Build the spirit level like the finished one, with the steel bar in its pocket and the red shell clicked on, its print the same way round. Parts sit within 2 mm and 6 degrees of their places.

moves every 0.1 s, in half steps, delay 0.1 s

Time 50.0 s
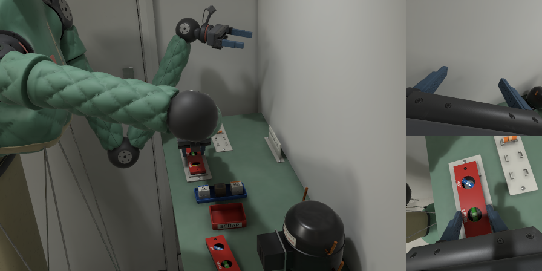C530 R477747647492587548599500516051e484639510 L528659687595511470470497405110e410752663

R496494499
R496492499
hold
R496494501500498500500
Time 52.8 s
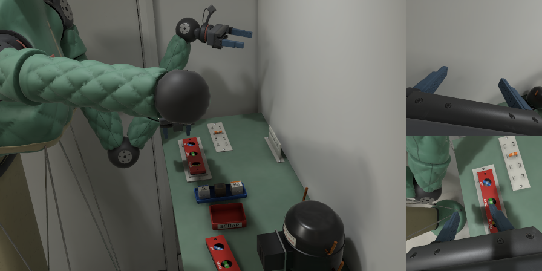C530 R465722638492588548599500517064e480621499 L528659686595511470470497405110e410752663

hold
hold
hold
hold
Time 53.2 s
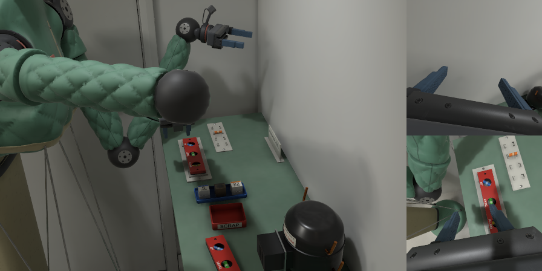C530 R465722638492588548599500517064e480621499 L528659686595511470470497405110e410752663

hold
hold
hold
hold
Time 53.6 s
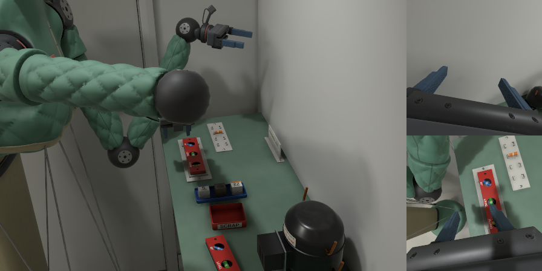C530 R465722638492588548599500517064e480621499 L528659686595511470470497405110e410752663

done
